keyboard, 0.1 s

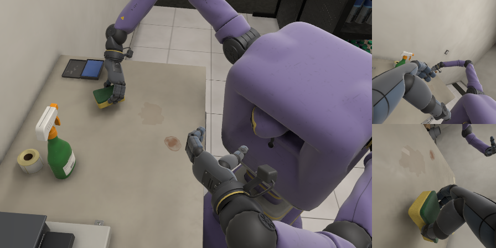R -222 736 769, -47 84 -27, 50 1 -87, 49, tips 17 7 105, 26 72 107, 7 72 107. L 95 463 359, 37 31 88, 92 -1 -39, 74, tips 17 5 106, 26 -85 107, 7 -85 107. Camera 797, 4 75 66, 100 -6 0

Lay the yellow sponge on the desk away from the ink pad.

R> a12 f1 s3 e3 x15
